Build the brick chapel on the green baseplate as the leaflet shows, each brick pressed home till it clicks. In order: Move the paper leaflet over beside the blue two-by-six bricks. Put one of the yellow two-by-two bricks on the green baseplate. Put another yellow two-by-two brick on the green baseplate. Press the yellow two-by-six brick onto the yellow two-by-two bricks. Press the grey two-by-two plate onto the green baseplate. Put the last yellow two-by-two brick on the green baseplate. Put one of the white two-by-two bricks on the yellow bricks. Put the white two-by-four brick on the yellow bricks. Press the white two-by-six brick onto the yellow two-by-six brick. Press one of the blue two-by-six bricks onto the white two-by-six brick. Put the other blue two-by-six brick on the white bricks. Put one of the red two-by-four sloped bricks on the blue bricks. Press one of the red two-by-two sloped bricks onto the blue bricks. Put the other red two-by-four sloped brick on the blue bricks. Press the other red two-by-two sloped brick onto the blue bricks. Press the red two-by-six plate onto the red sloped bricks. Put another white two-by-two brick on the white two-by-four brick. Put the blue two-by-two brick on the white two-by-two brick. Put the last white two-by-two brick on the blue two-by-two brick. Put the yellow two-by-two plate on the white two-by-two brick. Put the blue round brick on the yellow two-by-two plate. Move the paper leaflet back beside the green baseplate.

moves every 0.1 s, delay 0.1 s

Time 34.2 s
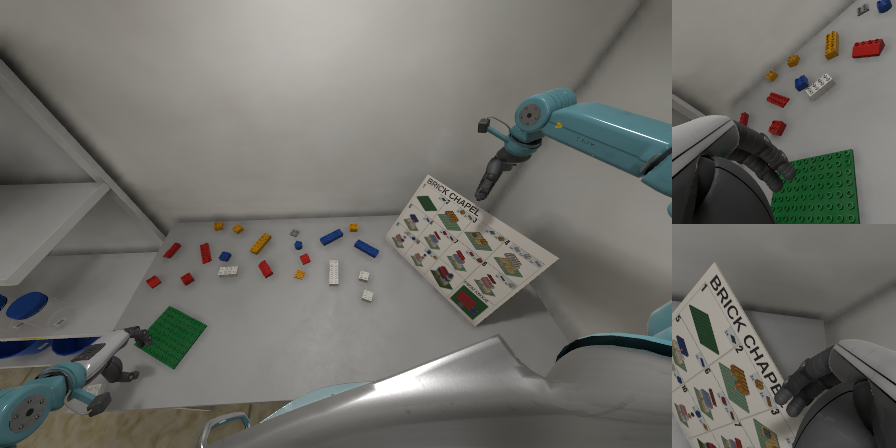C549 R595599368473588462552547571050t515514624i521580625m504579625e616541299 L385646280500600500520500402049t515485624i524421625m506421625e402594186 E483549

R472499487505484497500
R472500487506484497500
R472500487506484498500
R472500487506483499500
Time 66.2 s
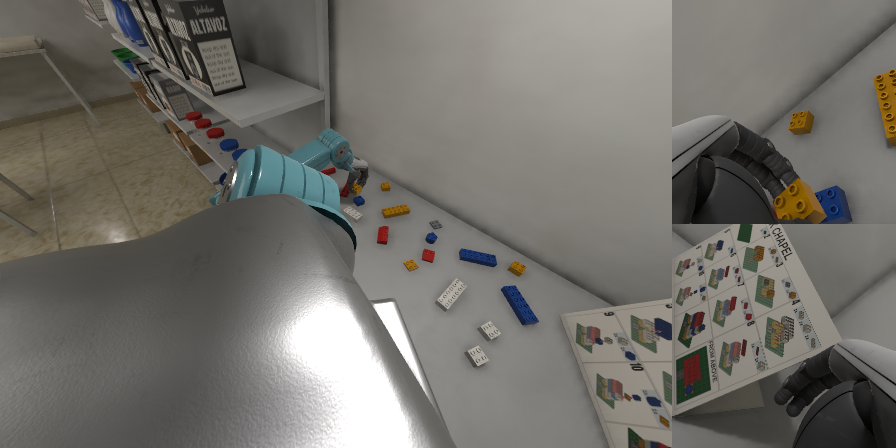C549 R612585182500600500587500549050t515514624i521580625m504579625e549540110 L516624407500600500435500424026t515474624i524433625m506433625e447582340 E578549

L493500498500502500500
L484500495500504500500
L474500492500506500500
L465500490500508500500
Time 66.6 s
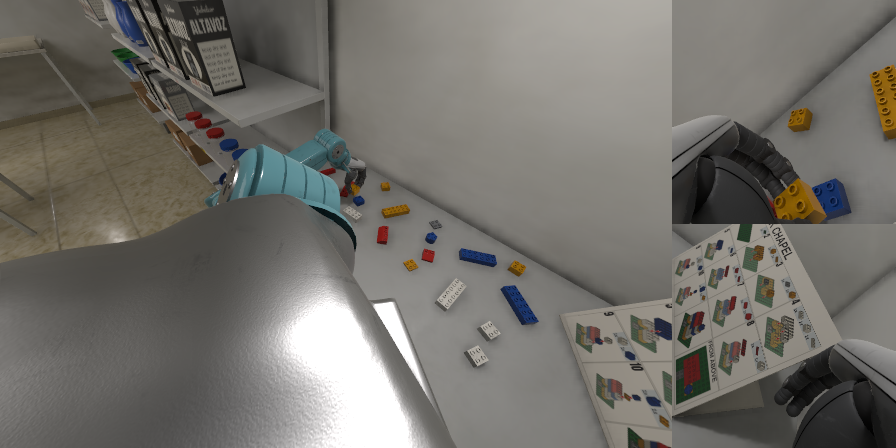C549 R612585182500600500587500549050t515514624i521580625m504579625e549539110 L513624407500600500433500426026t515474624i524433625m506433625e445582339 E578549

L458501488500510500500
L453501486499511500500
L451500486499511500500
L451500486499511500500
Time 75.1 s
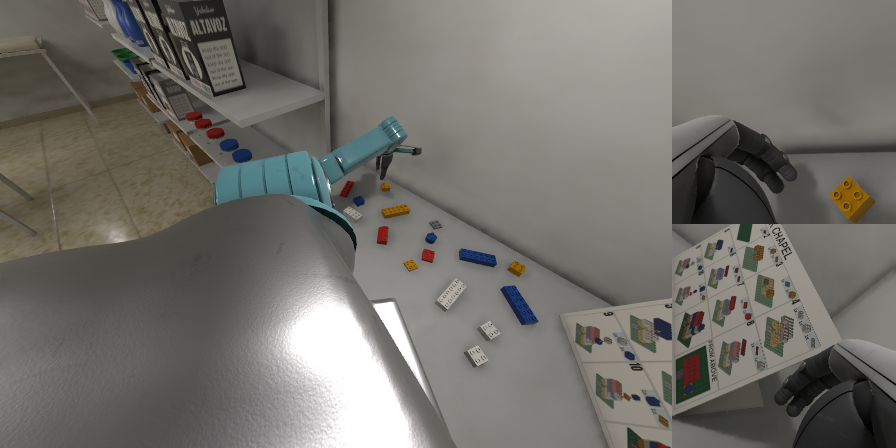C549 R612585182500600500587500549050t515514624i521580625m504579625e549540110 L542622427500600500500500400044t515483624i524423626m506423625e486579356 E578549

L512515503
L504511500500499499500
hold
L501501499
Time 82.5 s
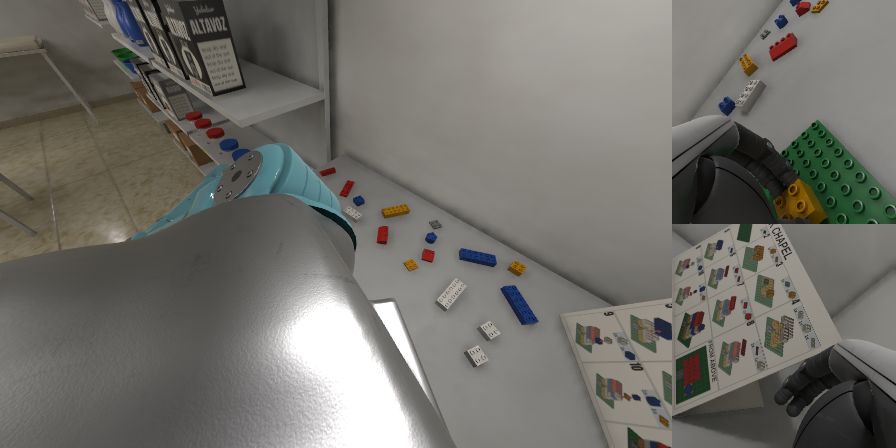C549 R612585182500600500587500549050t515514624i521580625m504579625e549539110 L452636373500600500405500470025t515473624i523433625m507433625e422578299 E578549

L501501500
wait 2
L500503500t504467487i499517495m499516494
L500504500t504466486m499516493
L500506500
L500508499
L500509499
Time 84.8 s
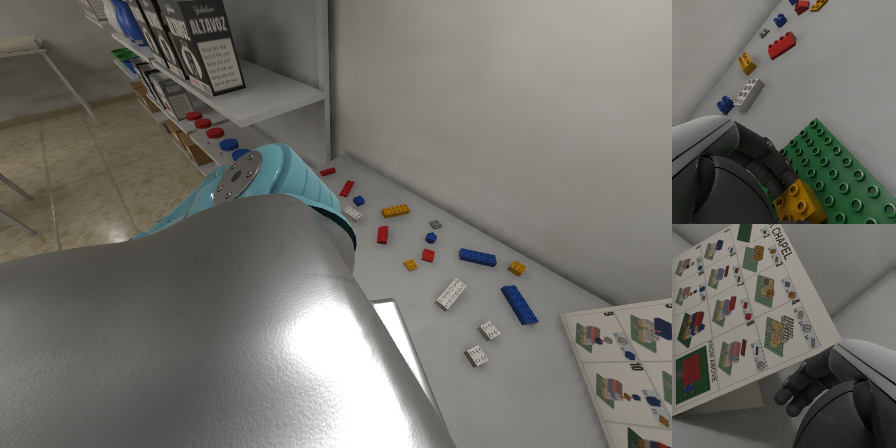C549 R612585182500600500587500549050t515514624i521580625m504579625e549539110 L452637373500600500405500470029t515476624i524431625m507431625e422578299 E578549

L501495500t500506500i500494500m500494500
L501487500t500509500i500493500m500491500
L502477500500498500500t500506500i500495500m500494500
L508469502500496500500t500502500
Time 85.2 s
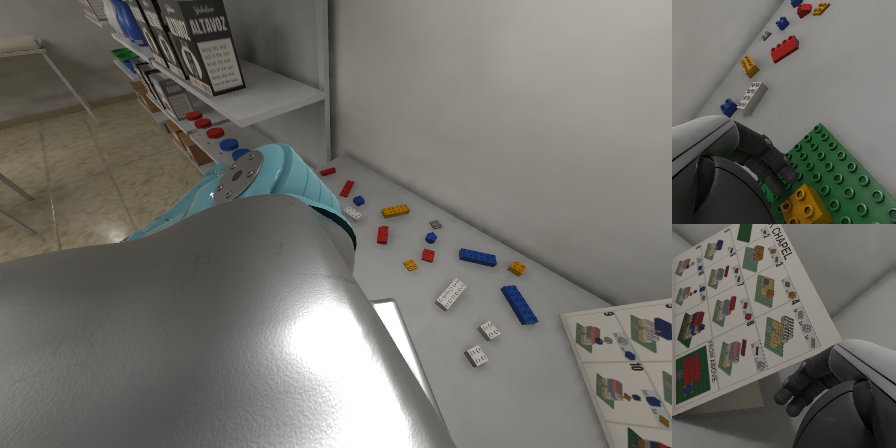C549 R612585182500600500587500549050t515514624i521580625m504579625e549539110 L452634372500600500405500470043t515483624i524425625m507424625e421577299 E578549

L521468505500491500500
L533473508500486500500
L541483509500482500500
L543492510500481500500
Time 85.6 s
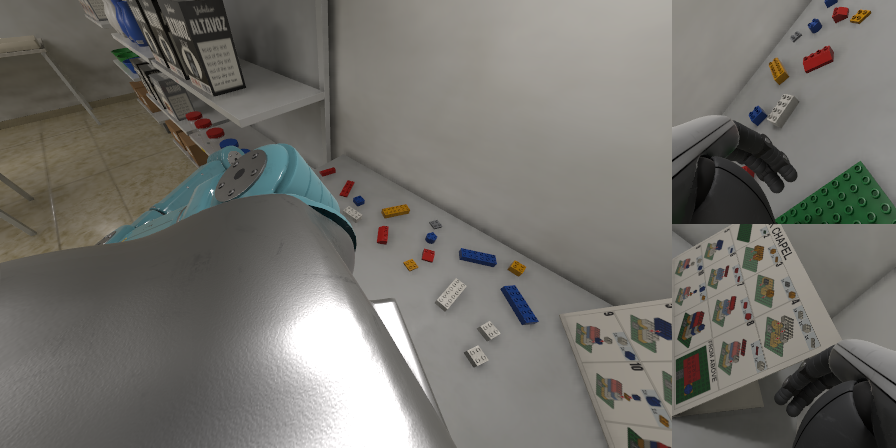C549 R612585182500600500587500549050t515514624i521580625m504579625e549539110 L462621375499600500411499455044t515483624i524424625m507423625e419574299 E578549

L543498510500481499500
L543500510500481499500
L544500510500481500500e518522517
L544500510501481500500
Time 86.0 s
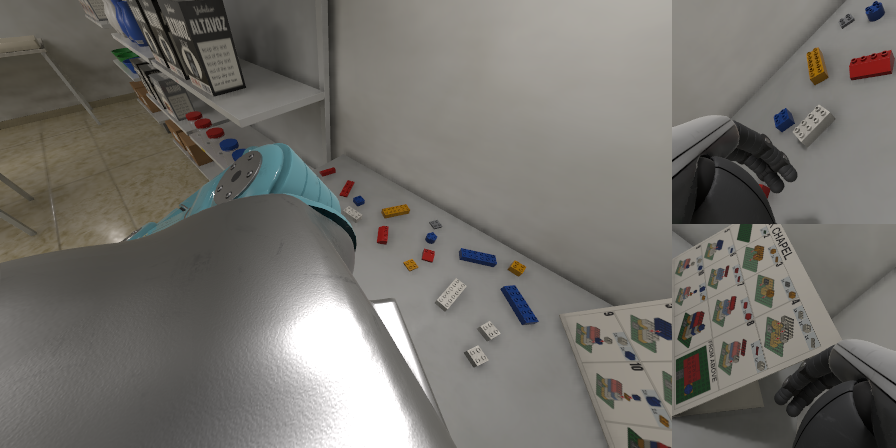C549 R612585182500600500587500549050t515514624i521580625m504579625e549540110 L483621380499600500429499430044t515483624i524424625m507423625e425580306 E578549

L543500510501480500500
L543499509500481500500
L543499510500481500500
L543500510501481500500
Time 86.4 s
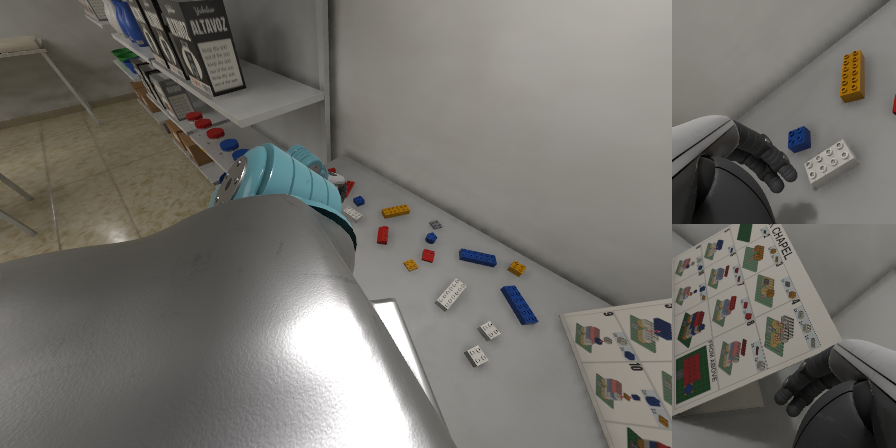C549 R612585182500600500587500549050t515514624i521580625m504579625e549540110 L499621383499600500448499415044t515483624i524424625m507423625e434589313 E578549

L543500510501481500500
L543499510500481500500
L543499510500481500500
L543499510501481500500
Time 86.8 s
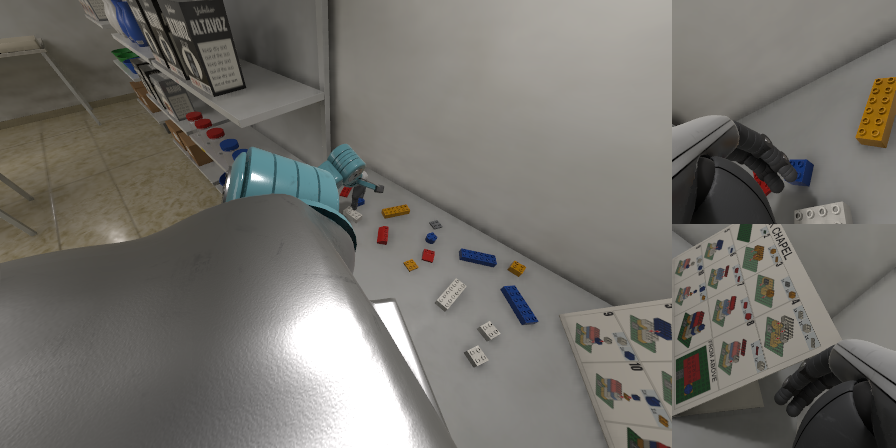C549 R612585182500600500587500549050t515514624i521580625m504579625e549540110 L518621388500600500474499403044t515483624i524424625m507423625e451597325 E578549

L543499510501481500500
L543500510500481500500
L543501510500482500500
L542503509501482500500
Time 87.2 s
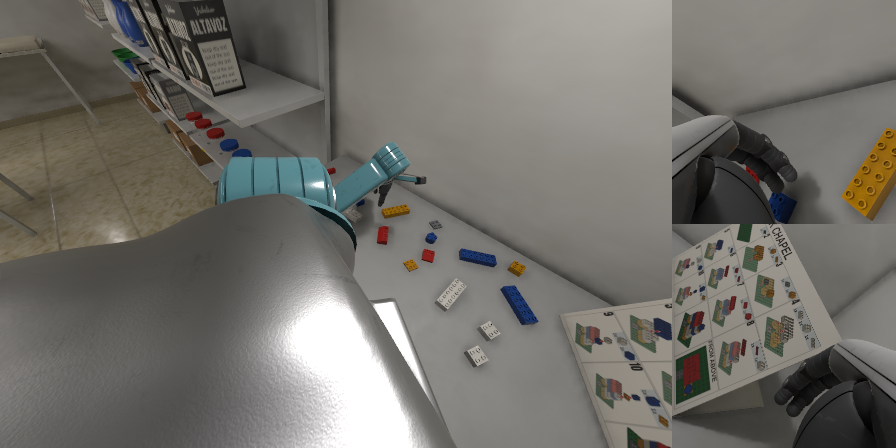C549 R612585182500600500587500549050t515514624i521580625m504579625e549540110 L536621392500600500502500400044t515483624i524424625m507423625e474599334 E578549

L538506508501484500500
L532510507500486499500
L521514504500491499500
L510514502501496500500e509500499
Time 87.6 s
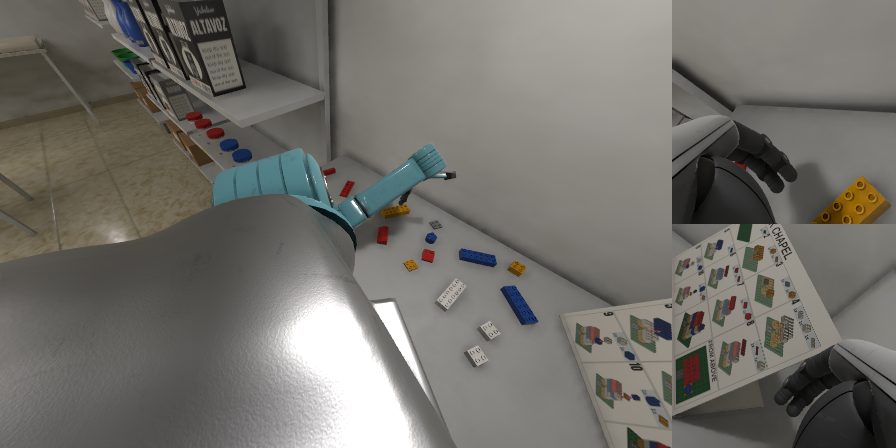C549 R612585182500600500587500549050t515514624i521580625m504579625e549540110 L551624395500600500525500403044t515483624i524424625m507423625e495598337 E578549

L503509501
hold
hold
hold
L499505499499500499500t500503500i500497500m500498500
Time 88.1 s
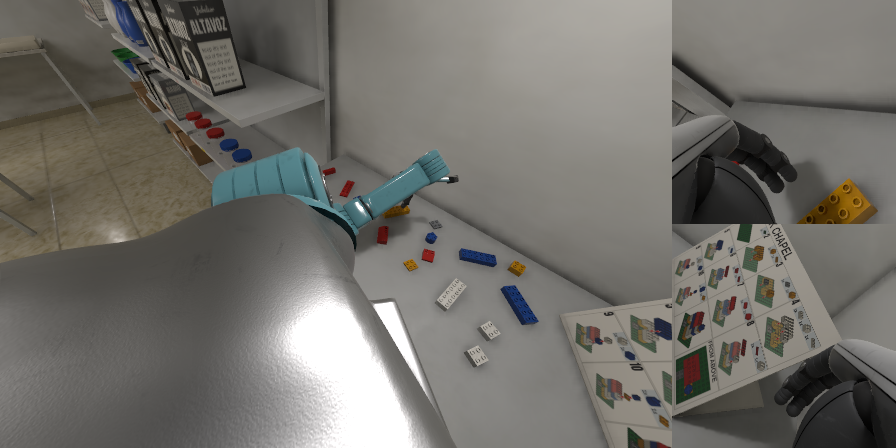C549 R612585182500600500587500549050t515514624i521580625m504579625e549540110 L552627396499600500526501404044t515483624i524424625m507423625e497598337 E578549

L499511498
L499518498t500502500m500498500
L499522499500501500500
L499521500
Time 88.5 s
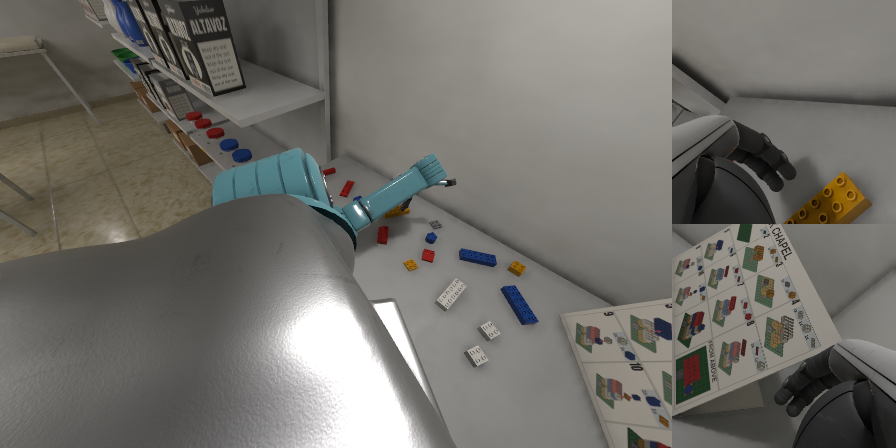C549 R612585182500600500587500549050t515514624i521580625m504579625e549540110 L552631395500600500527499404049t515485624i524421625m507421625e496599336 E578549

L500517500
L500511500
L500506499
hold
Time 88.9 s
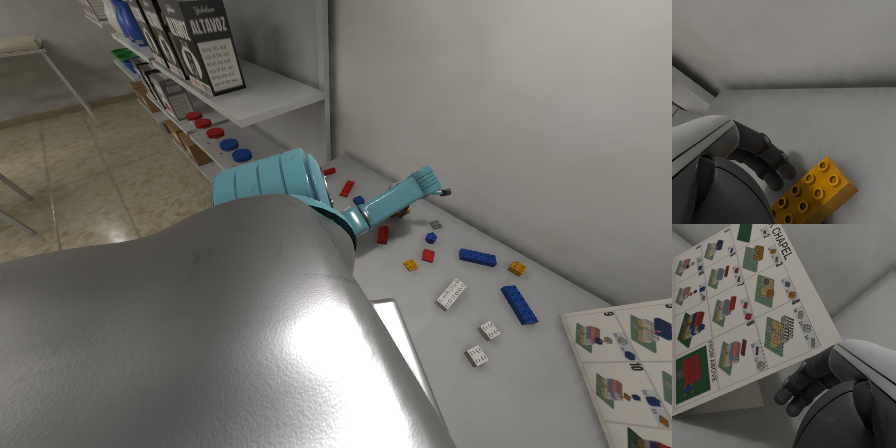C549 R612585182500600500587500549050t515514624i521580625m504579625e549539110 L552639395500600499526499403049t515485624i524421625m507421625e496600334 E578549

L500501500
hold
hold
Lt500497500i500503500m500502500
Lt500491500i500508500m500508500
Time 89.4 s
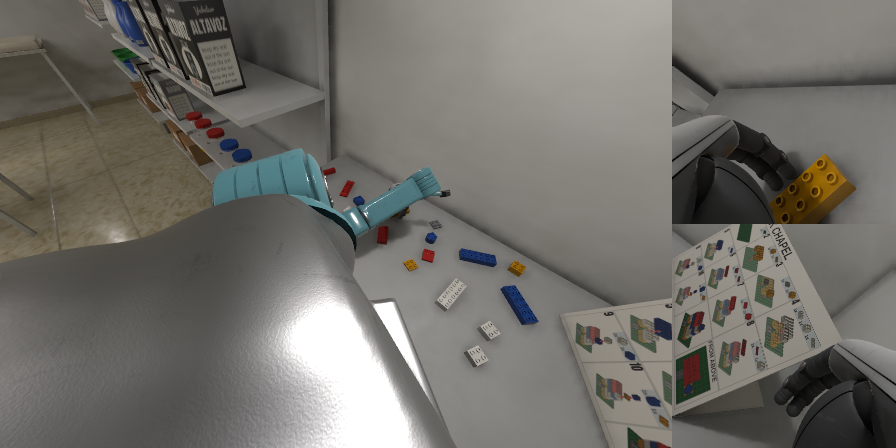C549 R612585182500600500587500549050t515514624i521580625m504579625e549540110 L552639395500600500526499403049t515485624i524421625m507421625e496600334 E578549

Lt500488500i500512500m500512500
Lt500489500i500512500m500512500
Lt500497500i500502500m500501500
Lt501486496i499506498m499505498
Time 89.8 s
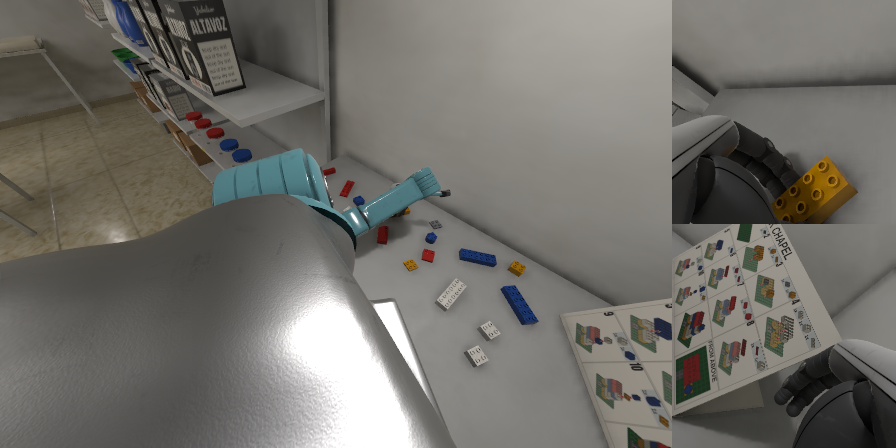C549 R612585182500600500587500549050t515514624i521580625m504579625e549540110 L552639395500600500526499403028t515476625i524432626m507432625e496600334 E578549

Lt503473490i498511496m499510495
Lt504467486i498517494m499516493
L500499500t503469488
L500493500t503469488i498519494m499517494
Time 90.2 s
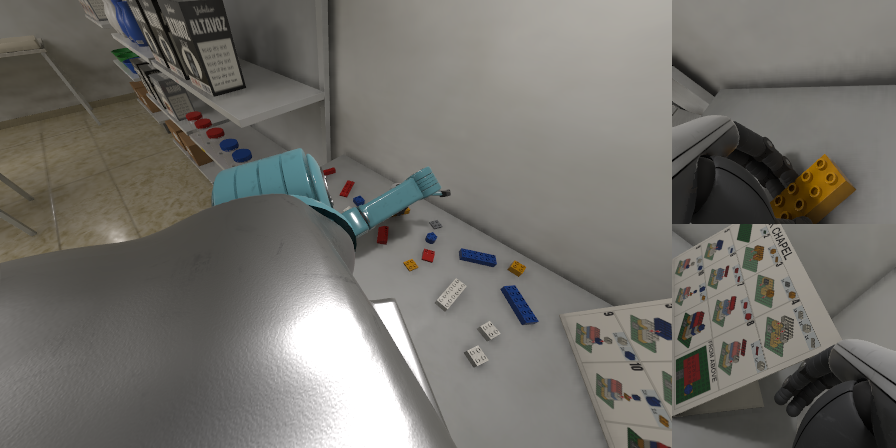C549 R612585182500600500587500549050t515514624i521580625m504579625e549539110 L552639395500600500526499403025t515472623i524432625m506432625e496600334 E578549

L499485500
L495475499500502500500t504468487
L489468498500505500500
L476472497500510500500
